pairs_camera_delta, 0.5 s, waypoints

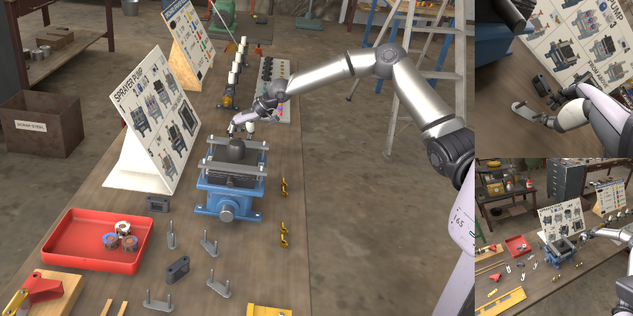R 9 -49 1272, -8 85 52, -98 -16 10, 18, tips 13 24 104, 20 55 105, 5 55 105, -8 34 56. Base. Camera 677, 8 -85 -52

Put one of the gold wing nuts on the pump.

position x=+9 y=-5 z=-7 grip=+1 thumb thumb_x=+0 thumb_y=-2 thumb_z=+0 index index_x=+0 index_y=+2 index_z=+0 middle middle_x=+0 middle_y=+2 middle_z=+0 ring ring_x=+0 ring_y=+0 ring_z=+0 | base forward=+0 left=+0 turn_left=+0.0
